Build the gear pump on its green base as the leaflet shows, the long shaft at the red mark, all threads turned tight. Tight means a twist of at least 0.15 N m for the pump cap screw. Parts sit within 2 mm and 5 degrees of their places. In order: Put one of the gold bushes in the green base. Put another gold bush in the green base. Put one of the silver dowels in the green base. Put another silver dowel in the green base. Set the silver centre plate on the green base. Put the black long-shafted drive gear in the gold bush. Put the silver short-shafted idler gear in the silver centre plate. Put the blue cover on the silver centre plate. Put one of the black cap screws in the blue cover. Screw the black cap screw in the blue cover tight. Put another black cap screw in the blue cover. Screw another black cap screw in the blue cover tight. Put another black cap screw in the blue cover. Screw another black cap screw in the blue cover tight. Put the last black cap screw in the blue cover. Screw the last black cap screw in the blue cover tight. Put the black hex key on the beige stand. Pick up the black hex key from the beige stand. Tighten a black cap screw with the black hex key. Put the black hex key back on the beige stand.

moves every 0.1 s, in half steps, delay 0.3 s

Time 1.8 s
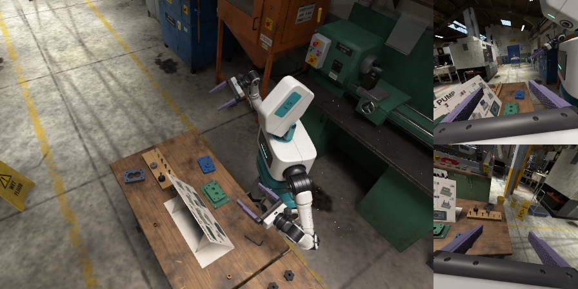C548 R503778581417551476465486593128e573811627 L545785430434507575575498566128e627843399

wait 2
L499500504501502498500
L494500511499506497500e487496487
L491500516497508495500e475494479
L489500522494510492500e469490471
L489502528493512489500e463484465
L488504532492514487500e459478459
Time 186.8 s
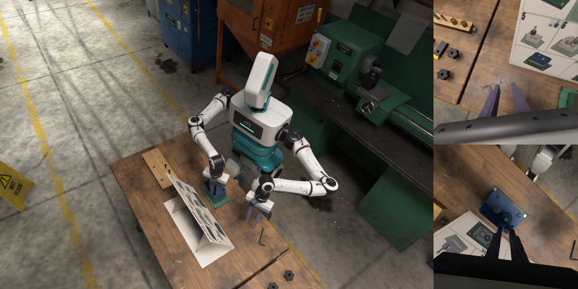C548 R508836460500600500595500470021e479778529 L553834413483594471414500551032e638782438

R500520500
hold
R500500500
hold
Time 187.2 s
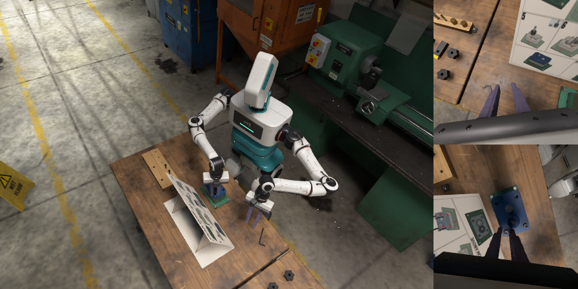C548 R508840460500600500599500511021e480779529 L553834413483594471414500551032e638782438

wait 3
R500500500500544500500
R500500500500588500500
R498500499500602500500
R498500499500602500500
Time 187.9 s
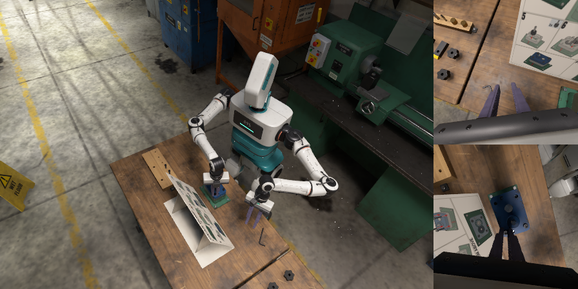C548 R508841460500600500599500511012e480780529 L553834413483594471414500551032e638782438

R498500499497602501500
R498500499497602501500e497510503
R498500499500602500500
R498500499500602500500
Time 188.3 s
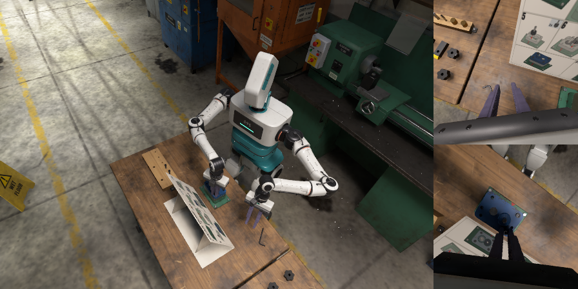C548 R508841460500600500581500442012e480780529 L553834413483594471414500551032e638782438

R497500501500602500500
R497500501498600499500
R497500501500602500500
R499500502500596500500
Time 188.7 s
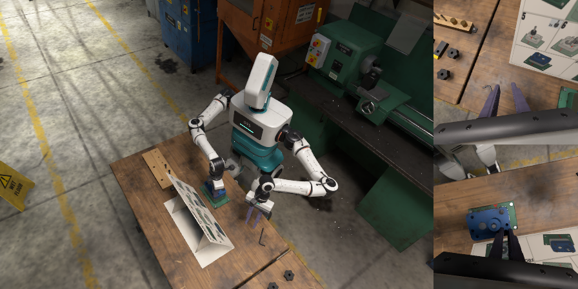C548 R508841460499600500516500401012e480781529 L553834413483594471414500551032e638783438

R500500500500558500500
hold
R500500500500504500500
hold
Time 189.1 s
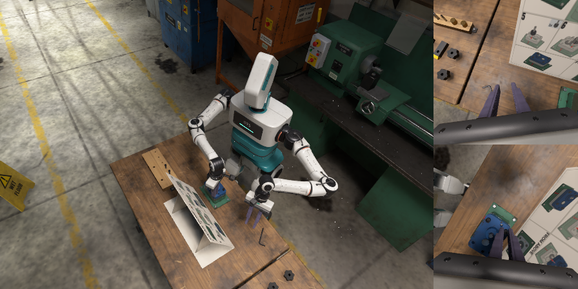C548 R508841460500600500443500418012e480782529 L553834413483594471414500551032e638783438

hold
R501500498500500500510
R501500498500500500504
hold
hold
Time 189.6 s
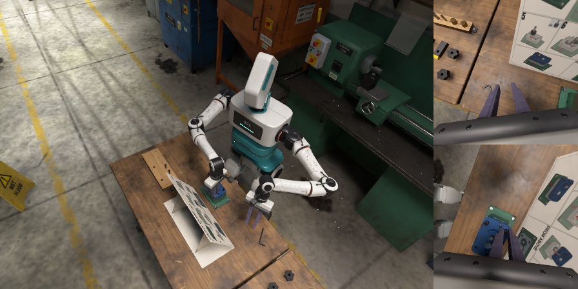C548 R508841460500600500436500423012e480782529 L553834413483594471414500551032e638783438

hold
hold
hold
R499472502
